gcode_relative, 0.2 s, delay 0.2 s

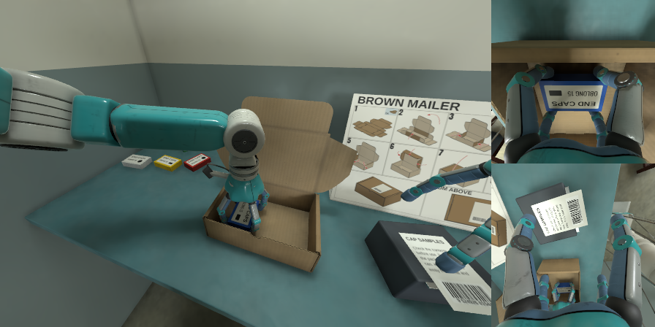R 359 -189 962, 0 1 -100, -69 72 1, 126, tips 0 -73 123, 73 0 123, 0 72 123, -72 0 123. L 406 127 810, 0 -1 -100, 69 72 -1, 77, tips 0 47 123, 45 0 123, 0 -44 123, -43 0 123. Base. Head 21 35. Camera 159 31 1141, 77 29 -57, 35 -94 0

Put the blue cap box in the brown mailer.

T2 G91 G1 X0.3 Y0.4 Z-1.8 A0.0 B0.0 C0.0 S62.2
T2 M100 (thumb) 1.0 -0.4 0.5
T2 M100 (middle) 0.0 -1.0 0.0
